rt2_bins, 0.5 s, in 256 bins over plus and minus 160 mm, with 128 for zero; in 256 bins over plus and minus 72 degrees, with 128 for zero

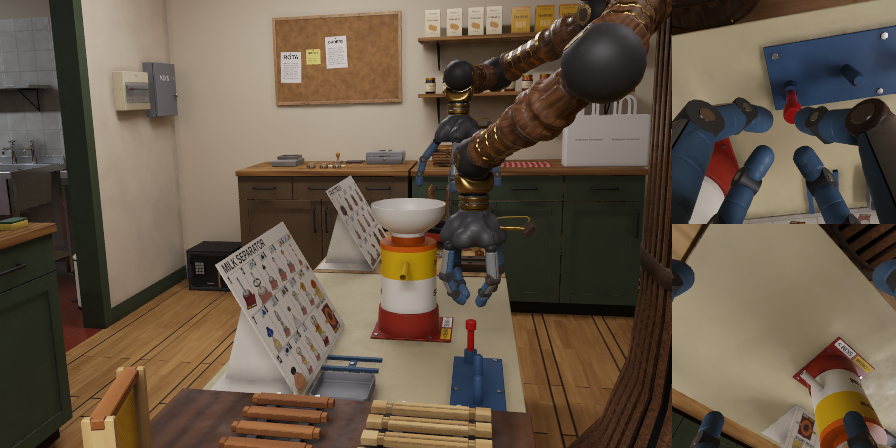R 445 -182 1106, 0 1 -100, 5 100 1, 190, tips 0 -105 179, 104 0 179, 0 105 179, -105 0 179. L 397 298 932, 0 0 -100, -59 80 0, 33, tips 0 26 179, 27 0 179, 0 -27 179, -26 0 178. Base. Camera 382 1612 1337, 22 -96 -19, -98 -22 -3

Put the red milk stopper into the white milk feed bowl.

0 124 116 110 127 128 134 8 128 128 128 128 128 128 128 128 128 128 128 128 129 128 128 128 128 128 211 128 128 128 128 128 128 128 128 128 128 128 128 128 128 128
